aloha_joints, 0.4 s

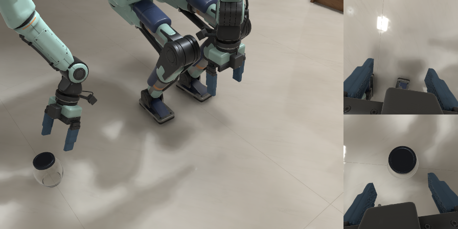R joints 76 79 17 102 8 -55 -14, 47 -494 151, 8 -50 -86, -97 -25 5, 94. L joints -39 73 -22 95 -15 12 44, 294 -43 278, 0 0 -100, 0 -100 0, 94. Torso joints 10. Camera 862 -649 898, -60 44 -67, 61 79 -4
[-0.673, 1.277, -0.385, 1.650, -0.264, 0.213, 0.775, 1.00, 1.328, 1.385, 0.298, 1.774, 0.146, -0.955, -0.250, 1.00, 0.010]

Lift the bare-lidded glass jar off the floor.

[-0.674, 1.276, -0.385, 1.651, -0.264, 0.213, 0.776, 1.00, 1.338, 1.452, 0.353, 1.750, 0.204, -1.072, -0.165, 1.00, 0.010]
